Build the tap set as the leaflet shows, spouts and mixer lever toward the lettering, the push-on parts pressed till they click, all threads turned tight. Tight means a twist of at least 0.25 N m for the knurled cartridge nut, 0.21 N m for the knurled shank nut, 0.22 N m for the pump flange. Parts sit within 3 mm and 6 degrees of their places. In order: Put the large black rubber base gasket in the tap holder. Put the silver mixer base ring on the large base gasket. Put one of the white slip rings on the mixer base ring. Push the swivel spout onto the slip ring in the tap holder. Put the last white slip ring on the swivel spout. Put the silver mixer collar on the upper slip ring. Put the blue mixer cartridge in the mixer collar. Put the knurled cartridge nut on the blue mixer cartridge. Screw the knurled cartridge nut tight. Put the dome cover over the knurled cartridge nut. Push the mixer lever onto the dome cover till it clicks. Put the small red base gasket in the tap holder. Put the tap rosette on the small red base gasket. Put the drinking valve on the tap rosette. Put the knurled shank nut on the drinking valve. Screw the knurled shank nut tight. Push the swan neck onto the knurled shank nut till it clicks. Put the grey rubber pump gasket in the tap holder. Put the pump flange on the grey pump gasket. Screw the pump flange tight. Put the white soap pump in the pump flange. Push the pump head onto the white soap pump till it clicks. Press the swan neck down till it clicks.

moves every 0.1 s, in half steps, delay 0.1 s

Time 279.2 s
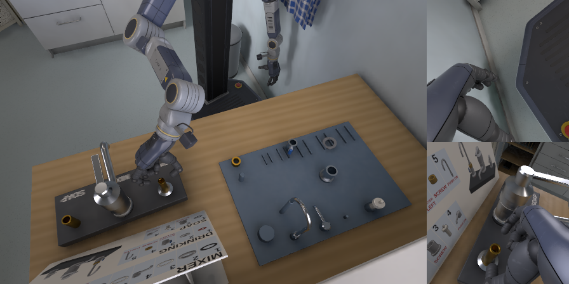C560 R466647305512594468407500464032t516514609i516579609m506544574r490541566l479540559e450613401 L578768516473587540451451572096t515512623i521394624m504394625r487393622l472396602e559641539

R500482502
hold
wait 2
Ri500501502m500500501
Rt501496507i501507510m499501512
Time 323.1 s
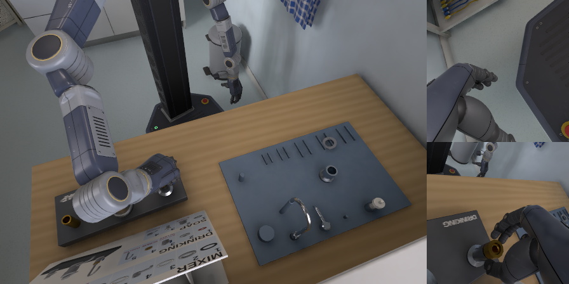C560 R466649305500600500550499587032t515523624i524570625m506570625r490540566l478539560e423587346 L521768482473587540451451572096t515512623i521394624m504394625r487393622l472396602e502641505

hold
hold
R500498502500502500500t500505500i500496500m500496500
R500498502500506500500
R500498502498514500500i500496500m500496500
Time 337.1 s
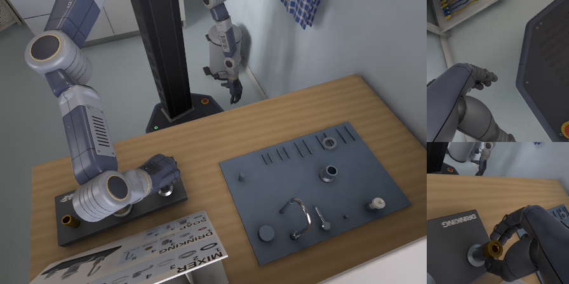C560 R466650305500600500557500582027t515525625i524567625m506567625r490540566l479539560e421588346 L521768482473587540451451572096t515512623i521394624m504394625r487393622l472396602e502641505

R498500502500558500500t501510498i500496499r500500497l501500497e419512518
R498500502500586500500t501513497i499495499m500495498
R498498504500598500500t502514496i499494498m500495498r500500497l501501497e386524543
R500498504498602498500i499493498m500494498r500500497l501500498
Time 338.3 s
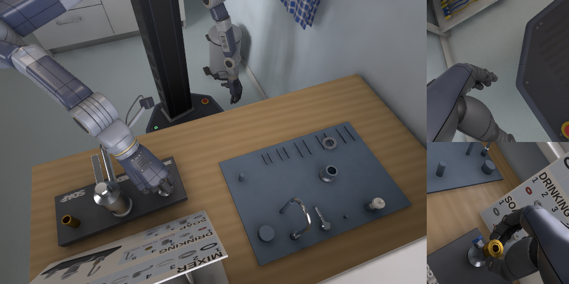C560 R466650305500600501567500426023t514528624i524566625m506565625r490541557l479541552e381587363 L521768482473587540451451572096t515512623i521394624m504394625r487393622l472396602e502641505

R502498504500572502500t503505499
R502498502498582502500t503507499i500496499m500497499
R502500500498592502500t502505499i500497499
R500500500498598502500t502503499i500498499m500498499e573526463
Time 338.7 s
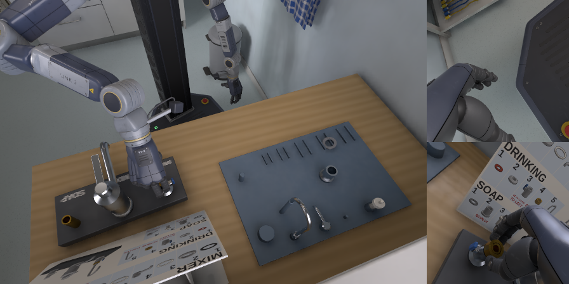C560 R466650305501600501513501401023t515528624i524565625m506566625r490542559l478541553e388592359 L521768482473587540451451572096t515512623i521394624m504394625r487393622l472396602e502641505

R500498500498602502500r500500501l501500501
R500498500498602502500r500500502l501499502e597520465
R500498502500602502500t501507499i499498500m500497499
R500498502500602502500t502509498i499496499m500496499r500500499l500500499e600512476
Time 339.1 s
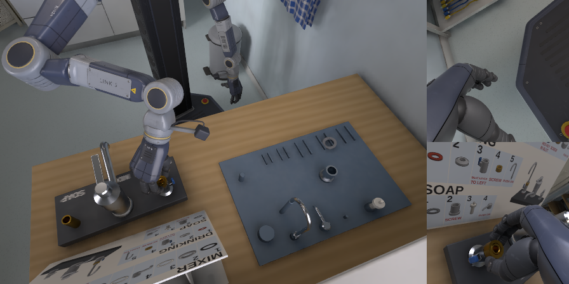C560 R466650305501600500440501420023t515527624i524565625m506566625r490542560l479540555e407597352 L521768482473587540451451572096t515512623i521394624m504394625r487393622l472396602e502641505

R500498502500580504500t502510498r500501497
R500498502500538504500t502509498l500501498
Rt502507498i500497499r500501498l500501498
Rt502506499m500497499
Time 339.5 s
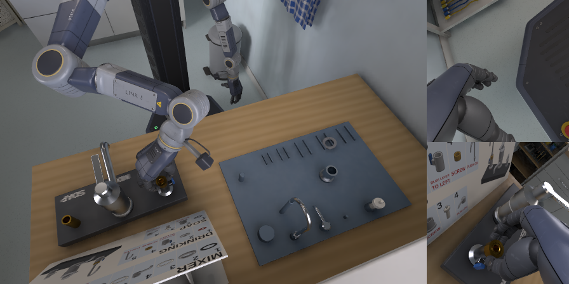C560 R466650305500600500415500447022t515528624i524565625m506566625r490542558l478541552e417598349 L521768482473587540451451572096t515512623i521394624m504394625r487393622l472396602e502641505

R498498502t502505499
Rt501503500i499499500m500498500
R500498502500498500500t500501500i499500500m499500500l500500501
R500498502500490500500t500499500i500502500m500502500
R498498502500480500500t500497500i500503500m500503500
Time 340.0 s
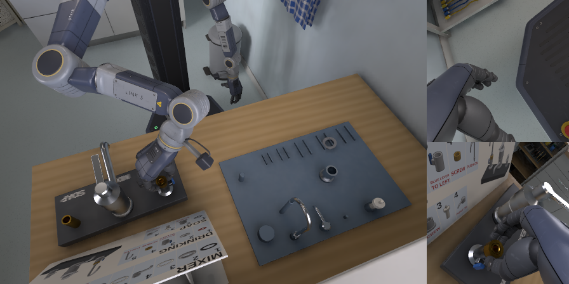C560 R466650305500600500416500445024t515527625i524566625m506566626r490543557l478541552e417598350 L521768482473587540451451572096t515512623i521394624m504394625r487393622l472396602e502641505

R498498502500458500500t500496500i500504500m501504500
R500498502500426500500i500502500m500503500e431490513
R498500502500406498500i500501500r500500503l500500502e413480518
R498498502500400498500i500501500r500500504l501498503
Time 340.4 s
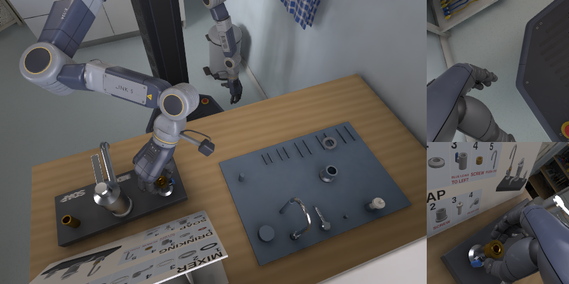C560 R466650305500600500447500415031t515524625i524570625m507570625r490543557l478541553e403596352 L521768482472587540451451572096t515512623i521394624m504394625r487393622l472396602e502641505

R498498502500398498500r500498505l501499503e409478535
R500498502500398500500r500499503l500500503
R500498502500404498500r500500502l500500502e431472535
R500498502500416498500r500500502e452456521
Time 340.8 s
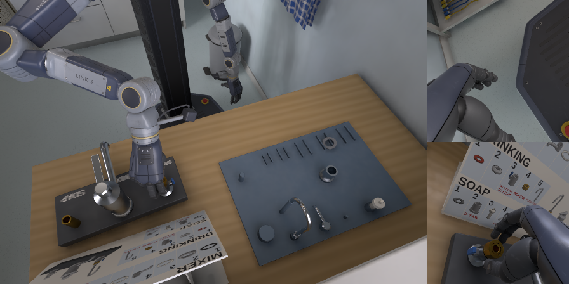C560 R466650305499600501521501402032t515523625i524571625m506571625r490541562l478540557e386590360 L521768482473587540451451572096t515512623i521394624m504394625r487393622l472396602e502641505

R498498502500424498500r500500502l500500501
R500496502500430498500l500500501
R500496498500434498500r500499501
R498498498500436498500r500499501l501500501
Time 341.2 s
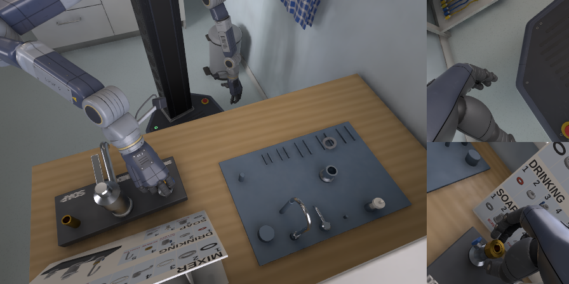C560 R466650305499600500571501429032t515523625i524571625m506571625r490541564l478540558e381584362 L521768482473587540451451572096t515512623i521394624m504394625r487393622l472396602e502641505

R498496500500434498500
R500496502500430498500r500500501l501499501
R502498502498428500500r500500501e537552488
R502500502498418500500
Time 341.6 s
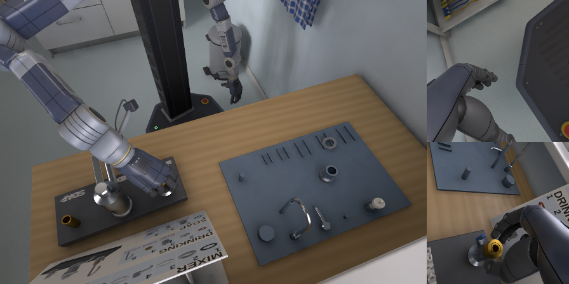C560 R466650304500600500596500474032t515523625i524571625m506571625r490540566l479540559e385593361 L521768482473587540451451572096t515512623i521394624m504394625r487393622l472396602e501641505

R500500504500404500500
R500498502500398500500
R500498502500398500500
R500498502500398502500e622458452
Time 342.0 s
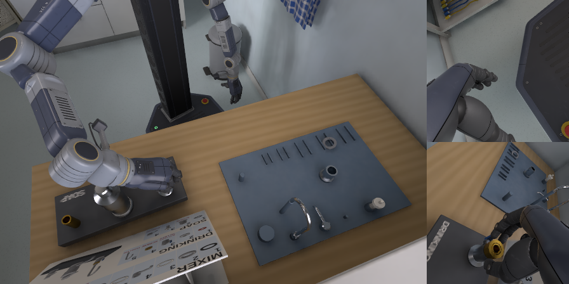C560 R466650304501600500585499553032t515523625i524571625m506571625r490540566l479539559e404593351 L521768482473587540451451572096t515512623i521394624m504394625r487393622l472396602e501641505

R500498502498402502500
R502494502498434500500
R500496504498474502500
hold
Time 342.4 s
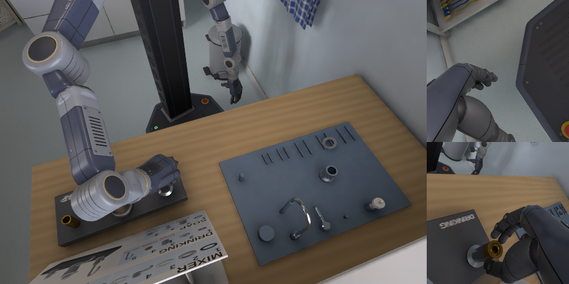C560 R466650305501600501551499586033t515523625i524571625m506571625r490540566l479539559e422588346 L521769482472587540451451572096t515512623i521394624m504394625r487393622l472396602e501641505

R496498500
hold
Rt500503500i500498500m500497500
Rt500505500i500496500m500495500
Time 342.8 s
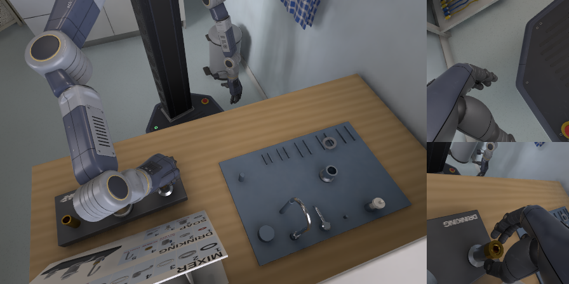C560 R466650305500600500550500587032t515524625i524570625m506570625r490540566l479539559e423588346 L521768482473587540451451572096t515512623i521394624m504394625r487393622l472396602e501641505

R500498502500504500500i500496500
R500498502500512500500t500503499i500499500m500499499
R500498504500524500500t500508498i500498500m500498499r500500498l500500499
R498498504500552500500t501512497i499496499m500496498r500500497l500500497e427510513
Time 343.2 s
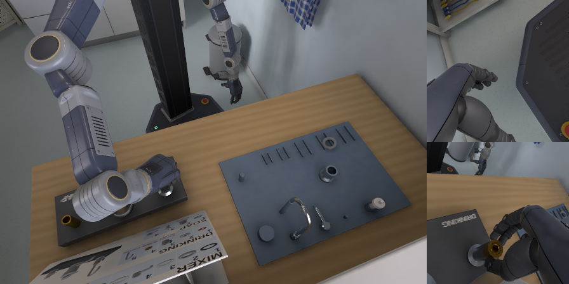C560 R466650304500600500556500583025t515527624i524567625m506566625r490540566l479539559e419588346 L521768482473587540451451572096t515512623i521394624m504394625r487393622l472396602e501641505

R498498504500582500500t502515496i499494498m500494498l501500497
R498498504500598500500r500500497e383524541
R500498504500602498500m500494499r500500497l501501498
R500498504498602498500i499494499l500500498e406514551
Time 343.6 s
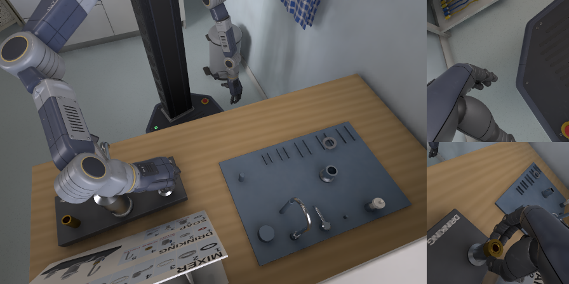C560 R466650304499600500594501535022t514529624i523566625m506565624r490540562l479539556e396593355 L521768482473587540451451572096t515512623i521394624m504394625r487393622l472396602e501641506

R502498504498598498500r500500497l500500498
R503498506500588498500t503511497i499495499m500495498l500500498e441482534
R503498506500576498500t503510497i500496499m500496498r500501497l500501498
R502498504500570500500t503509498i500497499m500497498l500501498e475480512
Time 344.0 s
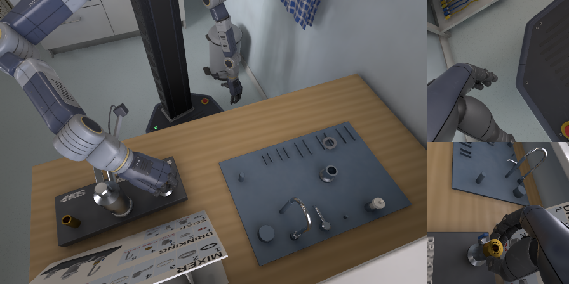C560 R465650304499600500594501466022t514529624i523566625m506565625r490540559l479540553e382590362 L521768482473587540451451572096t515512623i521394624m504394625r487393622l472396602e502641505

R502498504500568500500t503508498m500497499r500501498
R503498506498566500500l500501499
R505498506498566500500t503510498r499501499l500501499
R504498504500572500500i499496499m499496499
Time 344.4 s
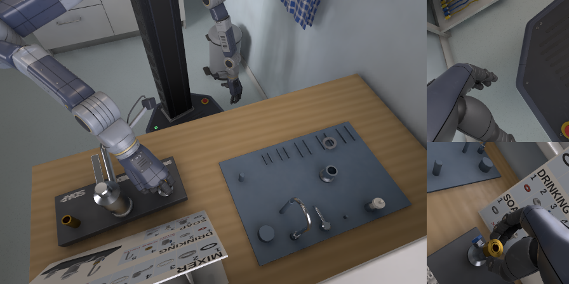C560 R465650305500600500560500420023t514528624i524566625m507565625r490541557l478541551e381587362 L521768482473587540451451572096t515512623i521394624m504394625r487393622l472396602e501641505

R504498504500580500500t504510498r500501499
R504498502498588500500r500501499e552528473
R504498502498596502500t504509498
R504498500498602502500e589522459
